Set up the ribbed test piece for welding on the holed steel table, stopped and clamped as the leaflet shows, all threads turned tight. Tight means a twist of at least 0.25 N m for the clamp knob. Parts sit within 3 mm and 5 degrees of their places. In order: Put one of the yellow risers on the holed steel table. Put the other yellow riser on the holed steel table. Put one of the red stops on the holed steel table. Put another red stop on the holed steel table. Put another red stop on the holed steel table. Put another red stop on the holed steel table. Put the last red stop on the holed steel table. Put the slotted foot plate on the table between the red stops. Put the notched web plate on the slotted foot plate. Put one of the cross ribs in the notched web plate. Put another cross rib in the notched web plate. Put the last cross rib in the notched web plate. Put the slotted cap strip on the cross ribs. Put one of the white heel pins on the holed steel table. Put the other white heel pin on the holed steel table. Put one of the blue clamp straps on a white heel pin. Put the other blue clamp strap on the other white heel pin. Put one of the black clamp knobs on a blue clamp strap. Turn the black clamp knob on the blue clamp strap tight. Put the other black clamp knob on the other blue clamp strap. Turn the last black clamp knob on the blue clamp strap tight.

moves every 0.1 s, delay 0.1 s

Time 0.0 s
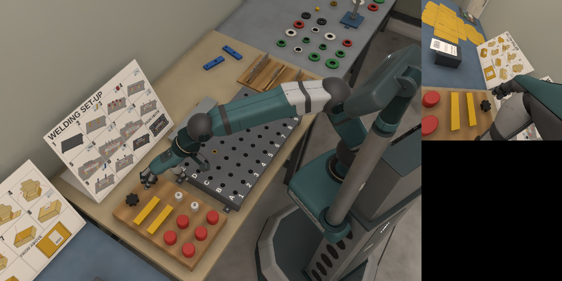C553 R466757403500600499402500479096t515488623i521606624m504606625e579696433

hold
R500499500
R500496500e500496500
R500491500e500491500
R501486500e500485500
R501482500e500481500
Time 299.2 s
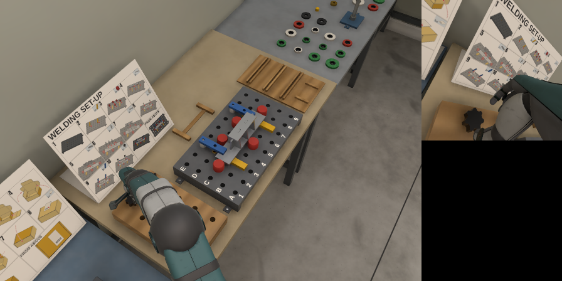C553 R436782407500600500453500588035t515513624i515581625m506544574e484671325

R498504498500499500500
hold
R500500500
hold
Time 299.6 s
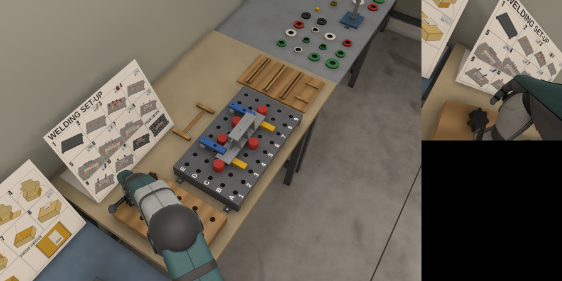C553 R435783407500600500453500588035t515513624i515581625m506544574e483671325

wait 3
R501500500
hold
R501500500
hold
hold
Rt500499500i500501501m500500501
Rt500495501i502507501m499500510
Rt500486501i504513501m498512533
Rt500480499i507520499m499533546
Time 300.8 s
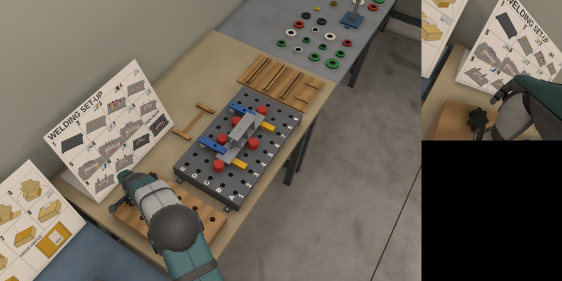C553 R435783407500600500453500588037t515511625i515583626m506543576e483671325

Rt500481498i506514499m501554539
Ri505509499m502550520
Ri503505499m502530504
Rm501515500
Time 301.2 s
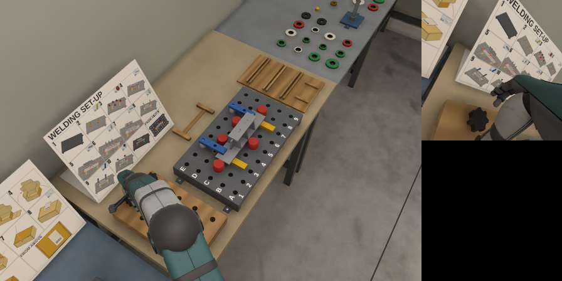C553 R435783407500600500453500588096t515489623i523603625m506597626e483671325

hold
Rm500504500
hold
Rt500514501i500489501m500490500
Rt500515501i500488501m500488500
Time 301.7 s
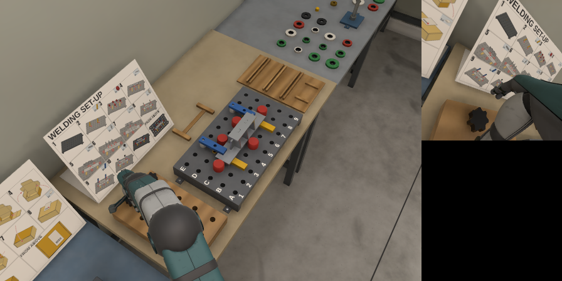C553 R435783407500600500453500588096t515489623i524605625m507606625e483671325

Rt500514501i500488500m500488500
Rt500511500i500491500m500489500
Rt500505500i500489500m500488500
Rt500505500i500491500m500489500
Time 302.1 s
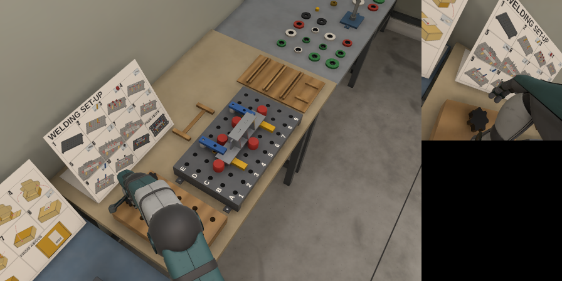C553 R435783407500600500453500588072t515505625i524591626m507592625e483671325

Rt500504500i500497500m500495500
Ri500498500m500497500
Rt500503500
Rt500502500i500497500m500497500
Ri500499500m500499500
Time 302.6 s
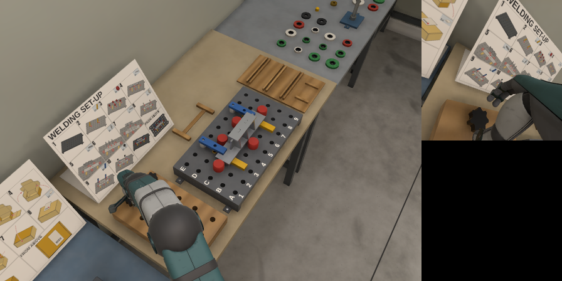C553 R435783407500600500453500588055t515512625i524581626m507581626e483671325

Rt500505499i500497499m500497499
R500504500t500501500i500501500m500501500
R500512500i500501500
R501518499t500498500
R501517500
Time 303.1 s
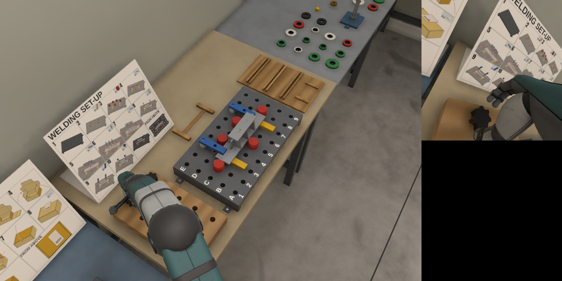C553 R435787407500600500453500588053t515513624i524581626m507581626e483674326

R501512500
R500505500
hold
hold
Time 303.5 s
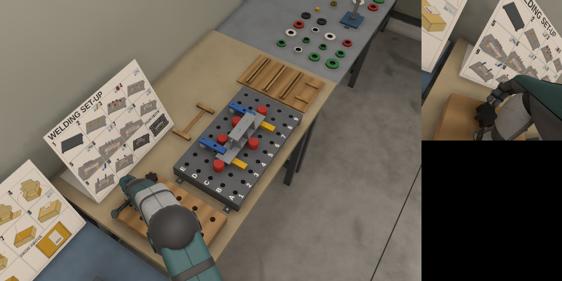C553 R436790406500600500453500588054t515513624i524581626m507581626e482676327

Rt500506500i500495500m500495500
hold
Ri500495500m500495500
Rt500504500i500494500m500495500
Rt500504500i500494500m500495500
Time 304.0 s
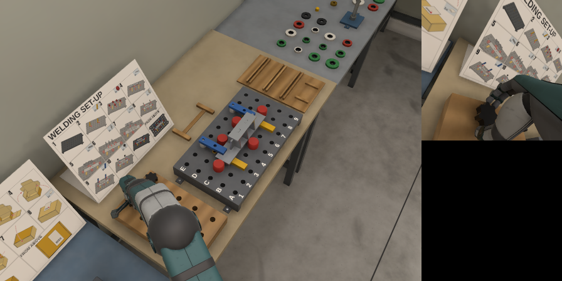C553 R436790406500600500453500588043t515518624i524576626m507576626e482676327

Ri500494500m500495500
Rt500504500i500494500m500494500
Rt500499500i500499500m500494500
Rt500503499i499497499m500498499
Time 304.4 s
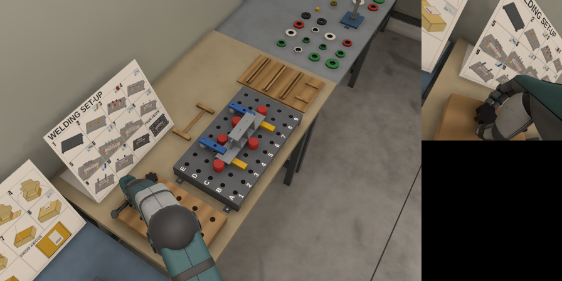C553 R436790406500600500453500588036t515520624i524571626m507571626e482676327

R500500500500500500500t501512498i499494498m500496498
Rt501517497i499492498m500495497
Rm500494498
R500494500i499492499m499493498
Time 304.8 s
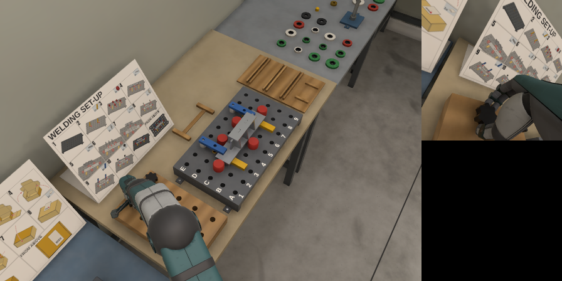C553 R435790406500600500453500588034t515521624i524570625m507570625e482676327

R500481500t501516497i499491498
R501467499
R501457498
R500458492500499500500
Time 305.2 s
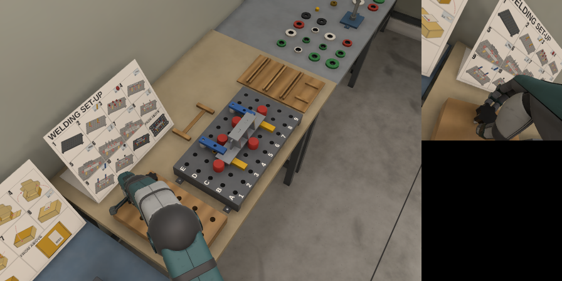C553 R435783406500600500453500588033t515521624i524570625m506570625e483671325

R497465479500498500500t502518496m500492498
R496477469500497500500i499491498
R495489465500496500500t502520495i498490498m500491497
R496499469499496500500t502522495i498489498
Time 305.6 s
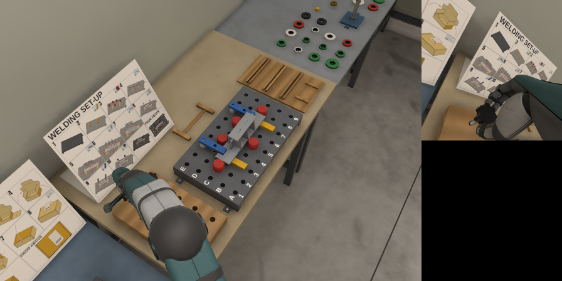C553 R435768397499600501450499587033t515521624i524569625m506570625e486657316

R497503476i498489497
R498502485499498500500t502521495
R499501493
R499500498
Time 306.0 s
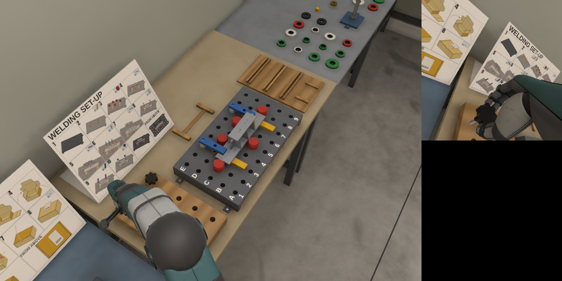C553 R434769389500600500447500585033t515522624i524570625m506570625e485655313

hold
hold
B500500497
B500500487
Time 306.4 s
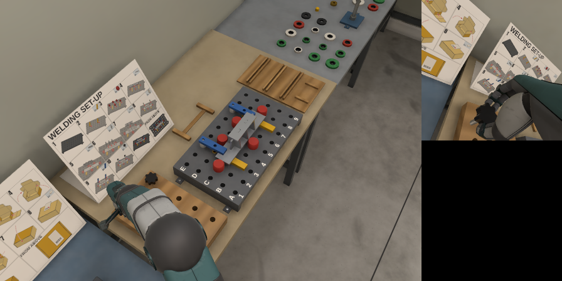C553 R433769388500600500447500585033t515522624i524570625m506570625e485655313

B500500471
R502499501 B500500454
B500500441
B500500432
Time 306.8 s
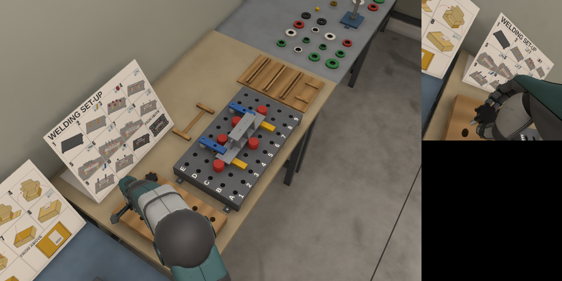C553 R447769396500600500455500589033t515522624i524570625m506570625e494655316

R501500500 B500500427
R501500500500500500500 B500500426
B500500429
B500500436
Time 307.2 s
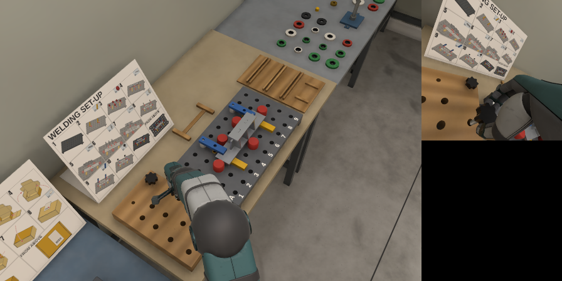C553 R480769407500600500475500597033t515522624i524570625m506570625e509655319

B500500447
B500500461
R499500500 B500500477
B503500492
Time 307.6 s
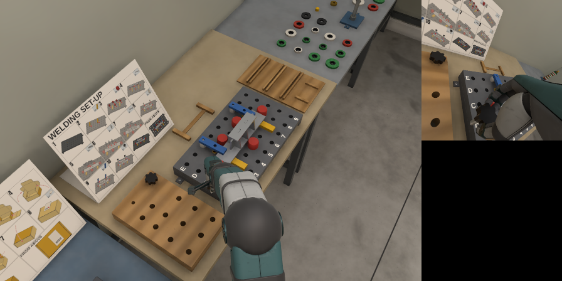C553 R503769411500600500488500599033t515522624i524569625m506570625e518655320

R498500500 B513500498
B527500497
R502501502 B541500494
B552500492
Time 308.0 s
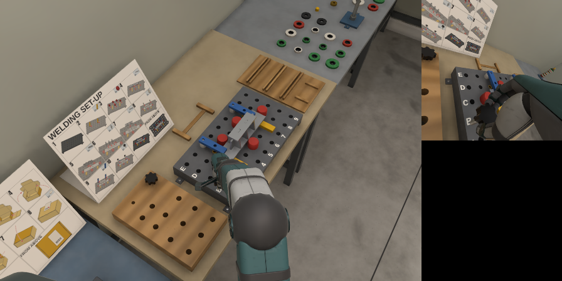C553 R507769415500600500489500599033t515522624i524569625m506570625e521655324

B560499490
B562499489
B560499491
B553500493
